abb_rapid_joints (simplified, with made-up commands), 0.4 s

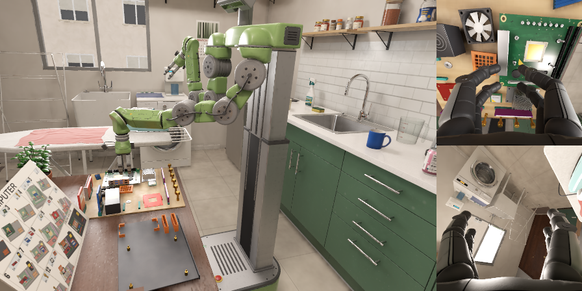R joints 72 0 70 100 105 165 -15, 224 -629 1255, 24 -75 -62, 73 56 -39, 126, tips 18 -74 147, 18 74 147, -18 74 147, -18 -74 147. L joints -31 30 40 17 33 -106 154, 563 -86 837, 0 0 -100, 0 -100 0, 29, tips 18 22 147, 18 -23 147, -18 -23 147, -18 23 147. Torso joints 722. Base. Camera 531 1112 1381, -32 -89 -34, -94 32 4
T_ROB_R: MoveAbsJ [72.3,0.2,69.5,100.5,105.0,165.1,-14.8], v10, fine, tool0;
T_ROB_R: g_MoveTo 126.1;
T_ROB_R: Set_thumb [18.4,-73.9,146.6];
T_ROB_R: Set_index [18.4,74.1,146.9];
T_ROB_R: Set_middle [-18.4,73.7,146.7];
T_ROB_R: Set_ring [-18.4,-73.7,146.7];
T_ROB_L: MoveAbsJ [-30.8,30.2,40.0,17.2,33.4,-105.9,154.3], v10, fine, tool0;
T_ROB_L: g_MoveTo 28.7;
T_ROB_L: Set_thumb [18.4,22.2,146.8];
T_ROB_L: Set_index [18.4,-22.6,146.6];
T_ROB_L: Set_middle [-18.4,-22.6,146.6];
T_ROB_L: Set_ring [-18.4,22.6,146.6];
Set_torso [722.0];
Set_base [0.0,0.0,0.0];

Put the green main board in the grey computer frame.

T_ROB_R: MoveAbsJ [73.4,0.7,68.8,100.6,105.8,165.3,-14.9], v80, fine, tool0;
T_ROB_R: Set_thumb [18.4,-73.8,146.7];
T_ROB_R: Set_index [18.4,74.0,147.0];
T_ROB_R: Set_middle [-18.4,73.6,146.7];
T_ROB_R: Set_ring [-18.4,-73.6,146.7];
T_ROB_L: MoveAbsJ [-31.2,29.6,40.8,17.4,33.4,-106.3,154.8], v80, fine, tool0;
T_ROB_L: g_MoveTo 28.8;
T_ROB_L: Set_thumb [18.4,22.1,147.3];
T_ROB_L: Set_index [18.4,-23.0,147.0];
T_ROB_L: Set_middle [-18.4,-23.0,147.0];
T_ROB_L: Set_ring [-18.4,23.0,147.0];
Set_base [25.6,37.8,-2.5];
